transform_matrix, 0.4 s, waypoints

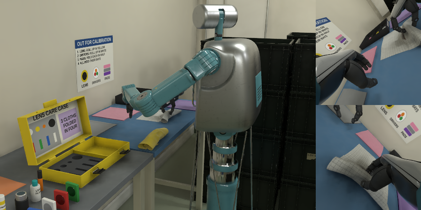R 388 -171 854, 1 0 -100, 100 -1 1, 22, tips 15 28 124, 21 64 124, 4 65 124. L 530 39 887, 13 -22 -97, -51 82 -26, 40, tips 15 -19 124, 21 -74 125, 4 -74 125. Base. Camera -378 1782 1462, 38 -89 -26, -92 -39 1
right matrix: 0.007 1.000 0.007 0.388 1.000 -0.007 -0.001 -0.171 -0.001 0.007 -1.000 0.854; gripper: 0.022; thumb: 0.015 0.028 0.124; index: 0.021 0.064 0.124; middle: 0.004 0.065 0.124
left matrix: -0.851 -0.509 0.134 0.530 -0.526 0.822 -0.220 0.039 0.002 -0.257 -0.966 0.887; gripper: 0.040; thumb: 0.015 -0.019 0.124; index: 0.021 -0.074 0.125; middle: 0.004 -0.074 0.125
base: 0.000 0.000 0.000

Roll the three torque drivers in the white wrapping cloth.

right matrix: 0.007 0.972 -0.235 0.395 1.000 -0.007 0.001 -0.170 -0.001 -0.235 -0.972 0.856; gripper: 0.023; thumb: 0.015 0.027 0.124; index: 0.021 0.065 0.124; middle: 0.004 0.066 0.125
left matrix: -0.843 -0.521 0.132 0.531 -0.538 0.815 -0.217 0.039 0.005 -0.254 -0.967 0.888
base: -0.001 0.000 0.000
